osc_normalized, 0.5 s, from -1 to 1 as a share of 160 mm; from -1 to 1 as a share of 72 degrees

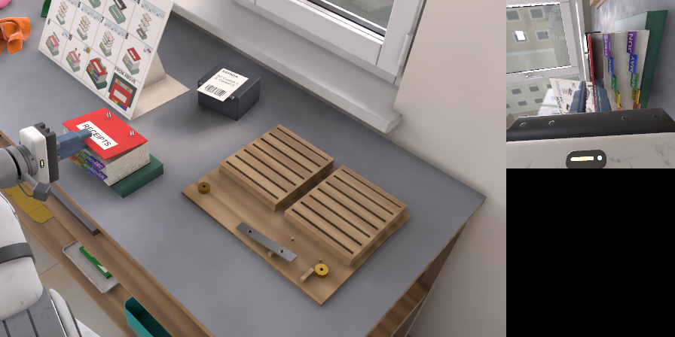R 461 377 112, 98 -16 -16, -15 2 -99, 13. Camera -30 -309 826, 62 36 -70, 56 -83 6

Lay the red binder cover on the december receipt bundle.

[-0.170, 0.023, 0.033, 0.000, 0.000, 0.000, 0.77]
